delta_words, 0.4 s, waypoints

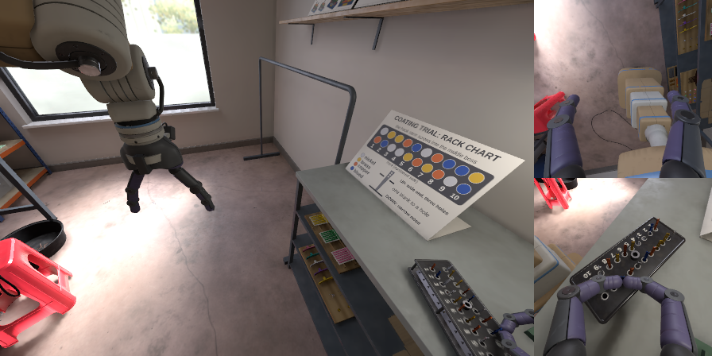R 438 452 128, -50 69 53, 73 0 69, 0, tips 0 -9 129, 0 8 130. L -191 277 283, 0 100 0, 100 0 3, 126, tips 0 75 146, 0 -74 147. Base. Head -2 36. Camera 1335, 0 59 81, 100 0 0

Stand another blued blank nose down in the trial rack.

R right 0 open 11t500495500i500506500 L right 0 tipaway 0 B500500500
